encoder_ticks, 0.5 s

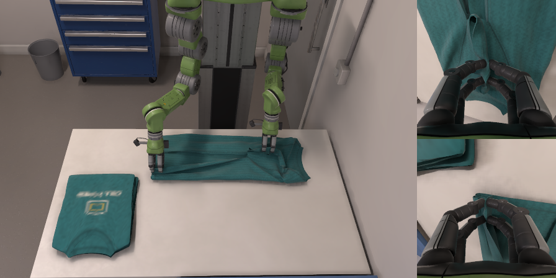R joints 26 -29 34 104 155 108 -56, 418 -313 35, 37 1 -93, -93 5 -37, 0, tips 18 -8 145, 18 7 143, -18 8 143, -18 -8 144. L joints -11 -48 32 124 141 110 147, 319 167 49, 31 0 -95, -94 13 -31, 0, tips 19 9 144, 18 -7 143, -18 -8 144, -18 8 144. Torso joints 727. Base. Camera 1396 -152 1336, -66 3 -75, 2 100 3
2339,1718,2440,3228,3811,3282,1410,0,18,-8,145,18,7,143,-18,8,143,-18,-8,144,1927,1498,2414,3459,3656,3296,3723,0,19,9,144,18,-7,143,-18,-8,144,-18,8,144,727,0,0,2048

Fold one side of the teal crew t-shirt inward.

2328,1730,2466,3212,3768,3341,1393,0,18,21,124,18,-32,114,-18,-32,113,-18,33,113,1933,1509,2457,3448,3620,3367,3683,0,18,-20,124,18,32,113,-18,33,113,-18,-33,113,727,0,0,2048
